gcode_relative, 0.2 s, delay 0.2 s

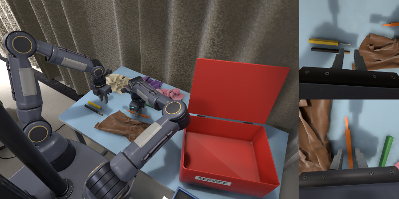R 500 -8 17, 0 0 -100, 99 17 0, 29. L 420 170 94, 0 0 -100, 1 -100 0, 24. Base. Camera -66 -451 868, 59 38 -72, 54 -84 0

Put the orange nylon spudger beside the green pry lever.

T1 G91 G1 X0.0 Y0.0 Z0.0 A0.0 B0.0 C0.0 S23.8
